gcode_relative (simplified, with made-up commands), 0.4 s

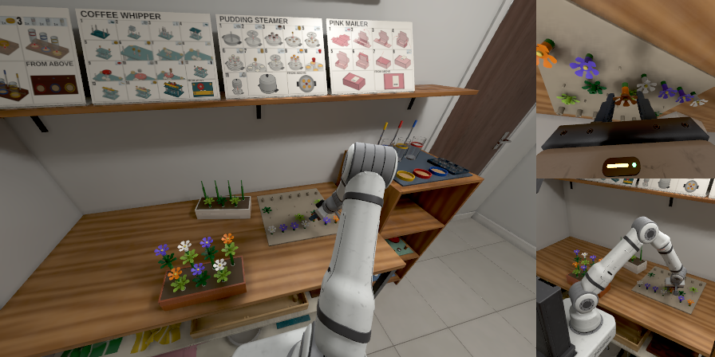R 600 -242 82, 44 24 -87, -49 87 -1, 38. Base. Camera 10 131 766, 81 -18 -56, -21 -98 0

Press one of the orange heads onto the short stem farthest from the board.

G91 G1 X29.3 Y76.2 Z38.4 A-0.1 B-0.1 C-1.2 S0.0
